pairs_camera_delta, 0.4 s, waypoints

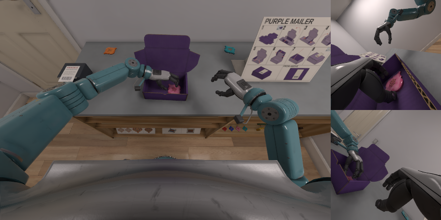R 224 -106 484, -24 -9 97, -35 -92 -18, 41, tips 15 19 124, 21 75 126, 4 75 125. L 29 -130 613, 47 38 79, -88 24 41, 50, tips 15 -15 124, 21 -80 125, 4 -81 125. Base. Head 0 63. Camera 1280, 0 -45 -89

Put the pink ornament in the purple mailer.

R: position x=+0 y=+0 z=+0 rotation rx=-0.1 ry=+0.1 rz=-0.1 thumb thumb_x=+0 thumb_y=+0 thumb_z=+0 index index_x=+0 index_y=+0 index_z=+0 middle middle_x=+0 middle_y=+0 middle_z=+0 | L: position x=-14 y=-18 z=-39 rotation rx=+0.0 ry=+0.0 rz=+0.1 grip=+1 thumb thumb_x=+0 thumb_y=+1 thumb_z=+0 index index_x=+0 index_y=+1 index_z=+0 middle middle_x=+0 middle_y=+0 middle_z=+0 | base forward=+0 left=+0 turn_left=+0.0
